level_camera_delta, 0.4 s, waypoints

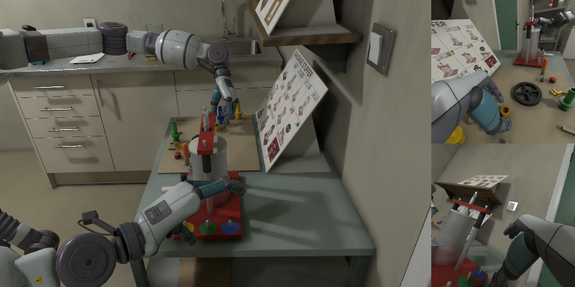R -34 446 481, 55 67 49, 64 -72 26, 119, tips 21 -14 152, 30 130 154, 6 130 154. L -17 528 1062, -31 92 -25, -61 0 79, 26, tips 22 -27 154, 22 -91 155, 9 -54 93. Base. Camera 1419, -3 51 86, 100 6 0

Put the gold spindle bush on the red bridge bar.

R500500500t500500500i500500500m500500500 L498511499500500500484t500491500i501512501m499500500 B500500500
